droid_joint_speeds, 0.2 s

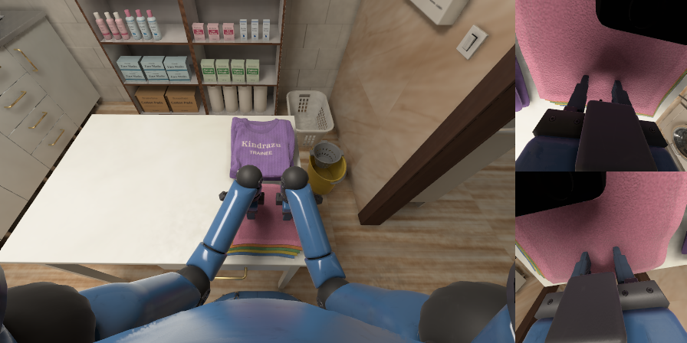R joints -16 5 106 0 -112 -71, 444 -109 833, 0 0 -100, 100 -4 0, 43. L joints -28 11 99 0 -110 -65, 450 22 833, 0 0 -100, -100 4 0, 45. Torso joints 667. Base. Head 0 55. Camera 102 0 1582, 57 0 -82, 0 -100 0

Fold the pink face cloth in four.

[0.00, 0.01, -0.02, 0.00, 0.01, 0.00, 0.57, 0.00, 0.00, -0.01, 0.00, 0.00, 0.00, 0.57, 0.000, 0.000, 0.000, 0.00, 0.00, 0.00]
